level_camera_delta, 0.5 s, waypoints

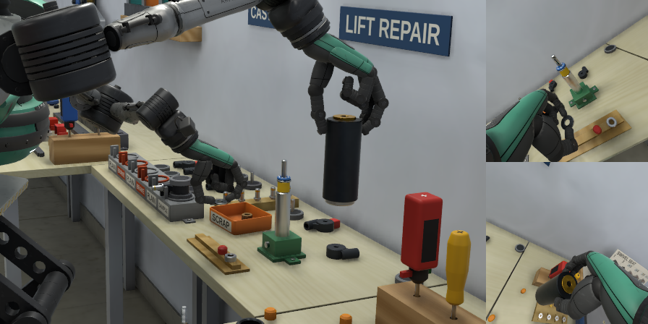R 149 209 1120, 2 100 -1, 98 -1 18, 44, tips 16 17 124, 23 76 126, 6 77 125, -10 43 56, -22 41 51. L -34 435 1460, 9 99 -7, -91 5 -42, 11, tips 18 -28 107, 17 -65 108, 7 -44 64, -10 -41 58, -21 -40 53. Camera 535, 0 23 97, 100 -2 0

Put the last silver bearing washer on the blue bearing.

R500499500500500500486t501525494i498489498m500487496r500500500l501499501 L564405503500500500489t500497498i501506497m500500499r499498498l500499498
